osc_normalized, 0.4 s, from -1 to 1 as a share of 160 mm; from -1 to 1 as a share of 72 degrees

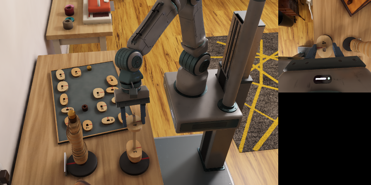R 375 378 244, -3 32 -95, 99 10 0, 54. Base. Camera 437 1071 1014, -8 -73 -67, -99 11 1

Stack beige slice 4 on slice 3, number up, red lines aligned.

[-0.003, -0.018, -0.508, 0.297, 0.033, -0.003, 0.11, 0.000, 0.000, 0.000]
